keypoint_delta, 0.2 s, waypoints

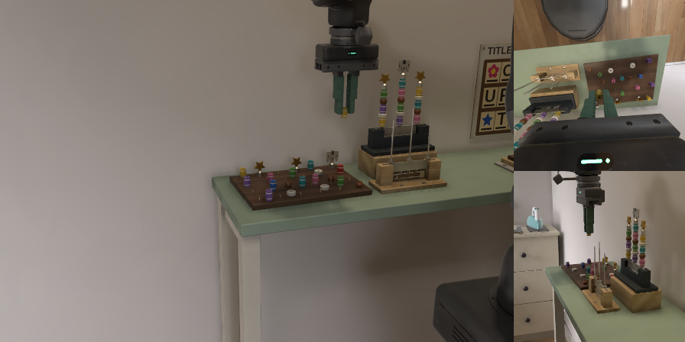R 167 248 1093, -1 100 0, -97 -1 -26, 13. Camera 1262, 0 33 95, 100 1 0

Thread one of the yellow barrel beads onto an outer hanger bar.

R549490509498500501506500503
